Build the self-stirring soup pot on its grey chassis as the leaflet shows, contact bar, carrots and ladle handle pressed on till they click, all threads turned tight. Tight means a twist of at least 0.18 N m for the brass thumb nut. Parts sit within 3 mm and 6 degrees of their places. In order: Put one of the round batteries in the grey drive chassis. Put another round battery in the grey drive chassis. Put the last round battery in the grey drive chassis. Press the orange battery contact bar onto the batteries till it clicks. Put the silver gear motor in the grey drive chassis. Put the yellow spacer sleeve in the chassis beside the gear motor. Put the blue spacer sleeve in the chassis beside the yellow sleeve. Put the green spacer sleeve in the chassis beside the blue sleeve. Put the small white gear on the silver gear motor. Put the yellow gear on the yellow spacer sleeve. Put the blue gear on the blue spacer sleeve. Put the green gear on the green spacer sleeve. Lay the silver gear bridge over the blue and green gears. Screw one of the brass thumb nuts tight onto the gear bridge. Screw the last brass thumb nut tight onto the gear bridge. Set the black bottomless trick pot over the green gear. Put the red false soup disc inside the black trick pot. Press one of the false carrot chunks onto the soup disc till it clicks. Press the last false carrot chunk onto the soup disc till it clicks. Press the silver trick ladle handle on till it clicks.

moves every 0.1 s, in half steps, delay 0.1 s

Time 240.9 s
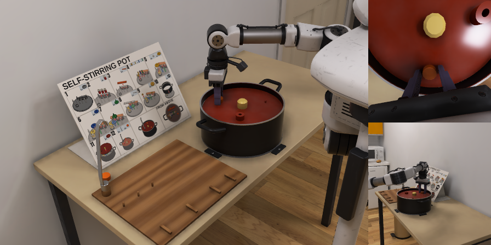C534 R519680557501600500480500402038e609627548

R492472494500496500500
R473460482501488501500
R452460466500482503506e458482500
R428472451500476503500e436484502
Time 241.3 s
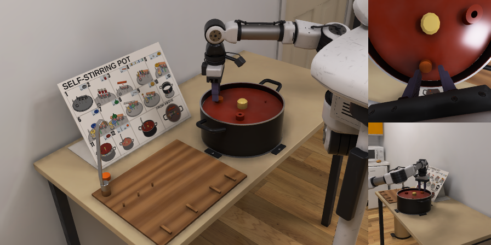C534 R515674555500600501486501401038e607626548

R414490439500472503500e424494503
R405502434500470506500e415506503
R405504434500470506500e414506499
R405506434500470506500e409510495
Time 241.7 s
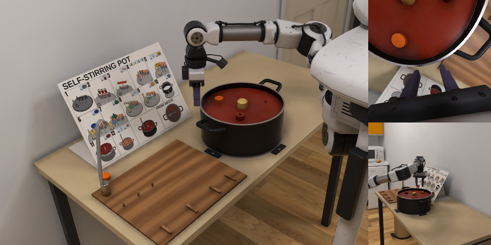C534 R498672542497600500505500400044e592624548

R405510434499470504500e409510489
R407520435499470504500e409516486
R409526435499472504500e412520483
R411534437500472506500e414522479
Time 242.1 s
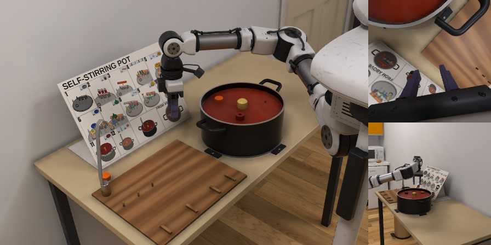C534 R479675529495600499526500404044e573626546

R411538437499470504500e415528475
R412542438499470504500e417532470
R412542438497470506500e418532466
R412542438497470506500e421532461
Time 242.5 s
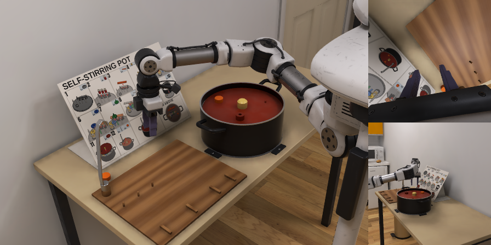C534 R460683515493600496546500411044e555632541

R412542438497472506500e421534455
R414544437499472504500e416532445
R415544438499472504500e419532439
R418540441499472504500e426532435
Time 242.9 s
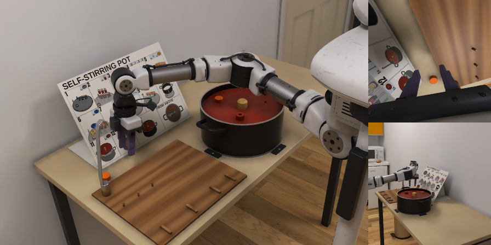C534 R443691502492599492564499423044e537638531

R426538449499474504500e436530436
R449534466499482504500e453524453
R473526482
R490514496499498501500
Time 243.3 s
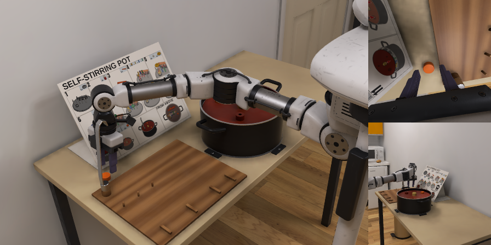C534 R430698493491599490575500433044e524644518

hold
hold
R500500500
R500502500
R497512497
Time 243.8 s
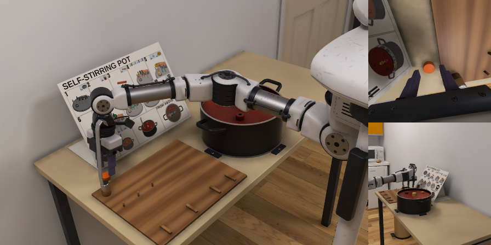C534 R429700492491599489575500434044e523646517

R493522496503500500500
R493530496
R494528497
R497520500500502500500
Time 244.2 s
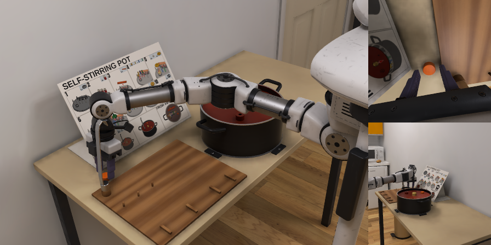C534 R428704492491599490575500434044e522648516

R499510499
R499510499500500500475
hold
hold
